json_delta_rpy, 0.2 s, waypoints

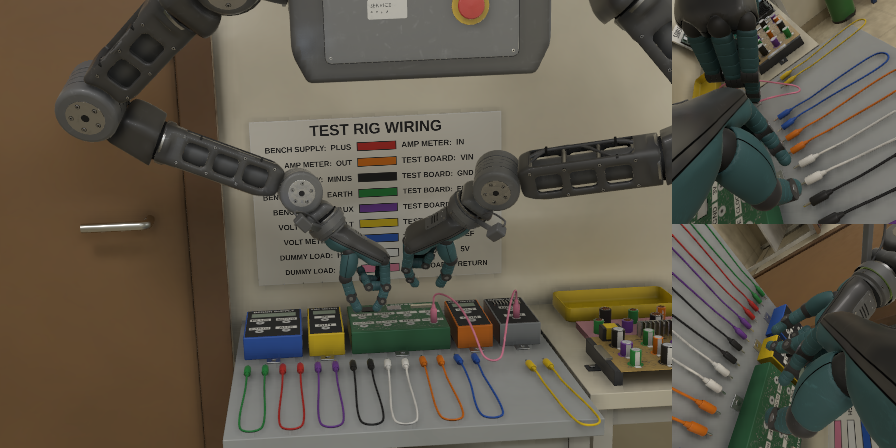R 189 -36 157, 43 -4 -90, 14 99 3, 14, tips 15 27 124, 15 68 126, 6 44 74, -10 40 66. L 200 64 117, -1 1 -100, -1 100 1, 7, tips 15 -31 124, 16 -63 125, 6 -44 74, -10 -40 66. Base. Camera -1296 153 610, 97 -3 -23, -4 -100 -4

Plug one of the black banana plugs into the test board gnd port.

{"right": {"position": {"x": -49.6, "y": 11.9, "z": 0.0}, "rotation": {"roll": -1.7, "pitch": -10.0, "yaw": 2.7}, "thumb": {"thumb_x": -0.2, "thumb_y": -0.3, "thumb_z": 0.3}, "index": {"index_x": -0.9, "index_y": -0.9, "index_z": 0.0}, "middle": {"middle_x": -0.5, "middle_y": 0.3, "middle_z": -0.6}, "ring": {"ring_x": 0.0, "ring_y": 0.0, "ring_z": -0.4}}, "left": {"position": {"x": 10.0, "y": -0.4, "z": -15.0}, "rotation": {"roll": -0.1, "pitch": 0.8, "yaw": -0.1}, "thumb": {"thumb_x": 0.1, "thumb_y": 0.1, "thumb_z": 0.0}, "index": {"index_x": -0.1, "index_y": 0.3, "index_z": -0.1}, "middle": {"middle_x": -0.4, "middle_y": 0.7, "middle_z": -0.9}, "ring": {"ring_x": 0.0, "ring_y": 0.2, "ring_z": -0.4}}}
